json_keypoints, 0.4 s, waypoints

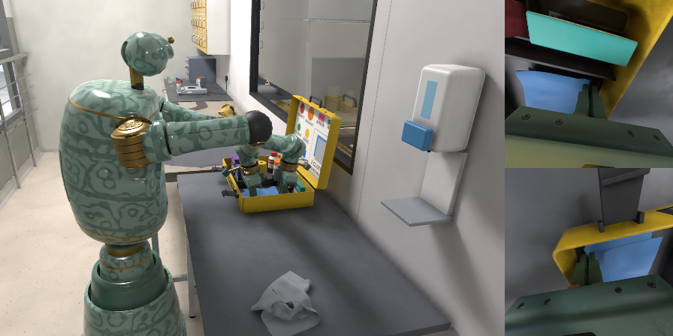R 469 -13 35, 16 0 -99, 0 100 0, 3. L 574 -14 33, -15 0 -99, 0 -100 0, 4. Base. Camera 133 -1174 663, 25 89 -38, 97 -26 3
{"right": {"points": [449.5, -13.8, 153.7, 469.2, -25.0, 35.3, 469.1, -1.5, 35.4]}, "left": {"points": [592.1, -13.9, 152.0, 573.7, -26.0, 33.4, 573.7, -1.8, 33.4]}, "base": [0.0, 0.0, 0.000]}

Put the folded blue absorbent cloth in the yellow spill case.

{"right": {"points": [450.2, -13.6, 153.3, 469.8, -32.5, 34.8, 469.7, 6.0, 34.9]}, "left": {"points": [591.9, -15.1, 151.4, 573.2, -28.3, 32.7, 573.2, -0.1, 33.0]}, "base": [0.0, 0.1, 0.000]}
